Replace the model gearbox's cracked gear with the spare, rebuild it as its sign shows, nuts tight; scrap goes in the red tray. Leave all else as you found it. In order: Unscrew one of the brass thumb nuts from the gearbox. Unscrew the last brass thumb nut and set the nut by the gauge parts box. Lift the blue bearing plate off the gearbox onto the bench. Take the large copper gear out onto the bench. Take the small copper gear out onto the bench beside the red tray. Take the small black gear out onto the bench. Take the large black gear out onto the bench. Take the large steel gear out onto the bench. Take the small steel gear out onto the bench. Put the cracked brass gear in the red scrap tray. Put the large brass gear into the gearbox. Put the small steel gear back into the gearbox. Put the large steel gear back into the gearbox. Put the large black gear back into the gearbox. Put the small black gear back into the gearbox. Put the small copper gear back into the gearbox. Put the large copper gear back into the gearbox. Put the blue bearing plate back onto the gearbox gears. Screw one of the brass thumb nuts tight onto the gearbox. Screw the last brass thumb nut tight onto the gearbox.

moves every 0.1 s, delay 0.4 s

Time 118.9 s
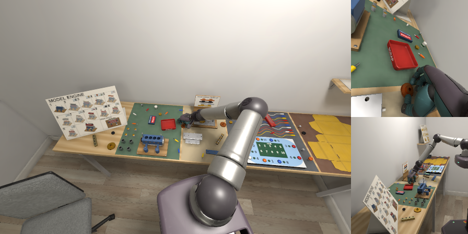C551 R516718404498600502422498562014t517526606i518568608m506544574r490541566l479539560e576602341

R529439505500506500500t500501500i499500500m500500501r500499500l500500499
R544452508500506500500t500503499i500497499m500500499r500500499
R557467510500506500500t500499501i500500501m500500501r500500501l500500501
R566482512499506500500t500502500i500497500m500500499r500500499l501500500
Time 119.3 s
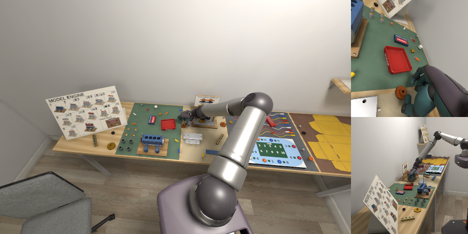C551 R517707404498600502423498563014t517526606i518568608m506544574r490541566l479539560e576592338

R571491513499507500500t500499501i500500501m500500501r500500501l500500501
R572498513500507501500e523512485
R569503512500506500500i500501500e521516488
R555515509500505500500e517523495
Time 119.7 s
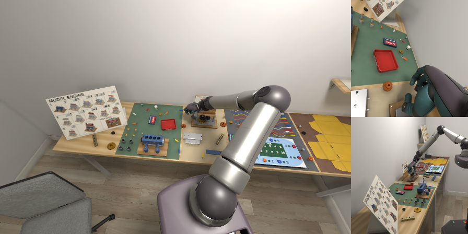C551 R529691407499600502427498568011t517529606i517566607m506543574r490540565l479539559e580580330

R536528505500504500500e513528501
R519535502
R507534500
R502526499
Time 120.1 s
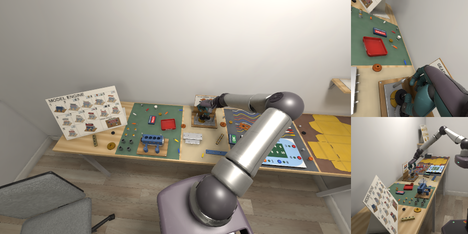C551 R551689411498600502432498574012t517528606i517566608m506543575r490540566l478539560e587583325

R500518499
R499512499
R499507499
hold
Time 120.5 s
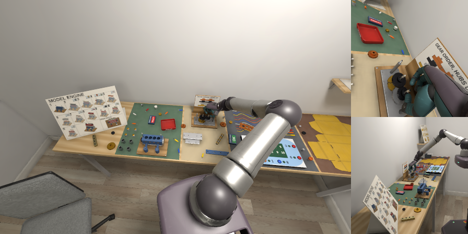C551 R561699413498600501435498576012t517528606i517566608m506543575r490540566l478539560e591592325

R499501499500501500500t501505500i501495500
hold
R499500499500500500500i500495500
Rt500498500i499500500
